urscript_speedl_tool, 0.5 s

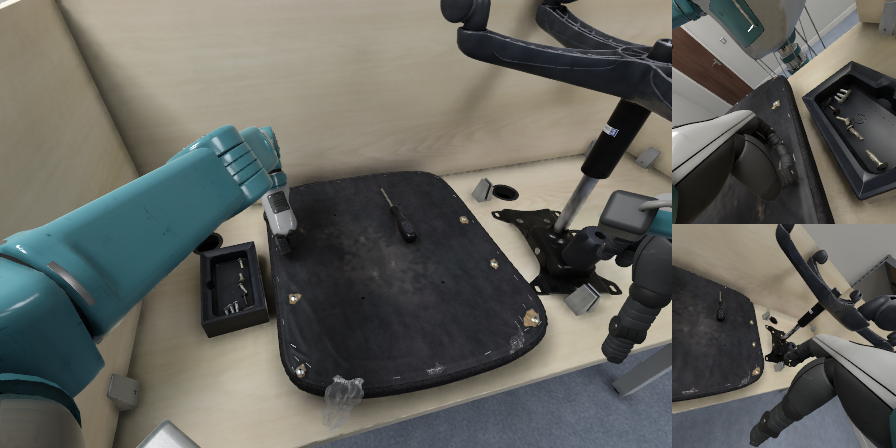R 253 251 174, 0 100 0, 51 0 86, 96, tips 15 -12 123, 21 106 124, 4 106 125. L -114 531 482, -1 100 0, -49 -1 87, 0, tips 20 -39 106, 20 -50 107, 7 -45 63. Camera 596, 0 69 73, 100 0 0

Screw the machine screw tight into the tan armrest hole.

speedl(in_tool([0.000, 0.000, 0.000, 0.00, 0.00, 0.00]), a=5) # right
rq_move(0) # right
set_thumb([0.000, 0.000, 0.000]) # right
set_index([0.000, 0.000, 0.000]) # right
set_middle([0.000, 0.000, 0.000]) # right
speedl(in_tool([0.000, 0.000, 0.000, 0.00, 0.00, 0.00]), a=5) # left
rq_move(226) # left
set_thumb([-0.002, 0.030, 0.007]) # left
set_index([-0.006, -0.034, 0.007]) # left
set_middle([-0.001, 0.002, 0.022]) # left
